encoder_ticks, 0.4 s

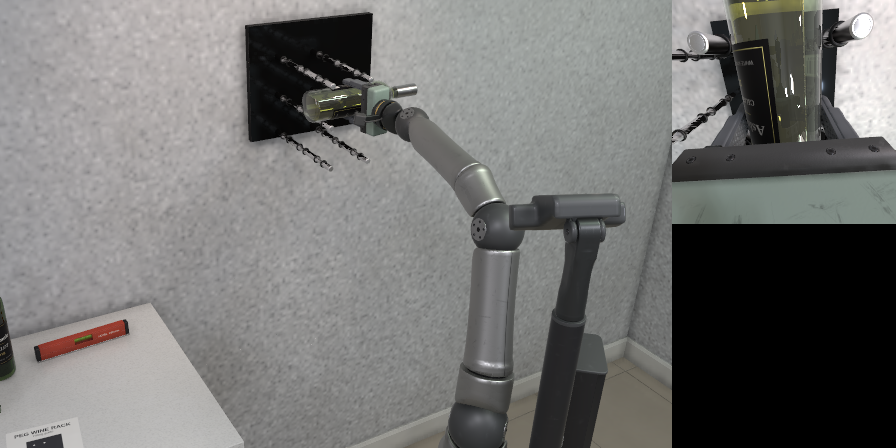R joints 101 16 50 71 46 16 32, 408 -568 590, 76 -65 0, 1 0 100, 74. Torso joints 502. Base. Camera 111 1227 1179, 16 -88 -45, -98 -19 2
3202,2228,2613,2854,2574,2234,2417,74,502,0,0,2048

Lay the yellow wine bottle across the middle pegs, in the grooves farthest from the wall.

3147,2258,2579,2822,2536,2222,2439,55,502,0,0,2048
